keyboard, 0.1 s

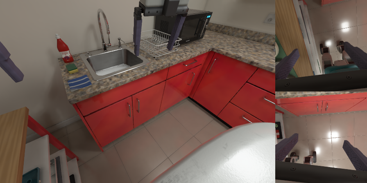R 62 162 409, -7 98 19, 94 0 35, 128. L -299 120 144, 0 100 0, 87 0 50, 128. Base. Head -30 43. Camera 495, 0 68 73, 100 0 0

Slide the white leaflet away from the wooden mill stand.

B 0 0 1.8
